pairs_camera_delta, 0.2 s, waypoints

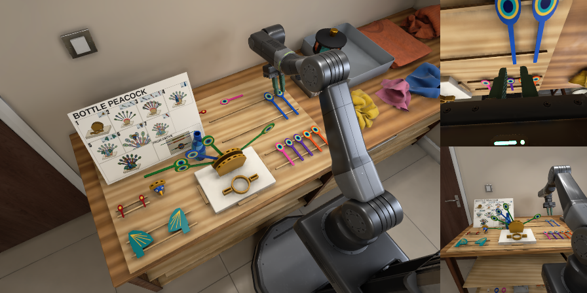R 256 -243 1138, 23 84 50, 88 -40 26, 21. Base. Camera 944, 2 -53 -85

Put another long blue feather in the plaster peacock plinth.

position x=+9 y=+33 z=+19 rotation rx=+0.1 ry=-0.1 rz=+0.0 grip=+1 | base forward=+0 left=+0 turn_left=+0.0
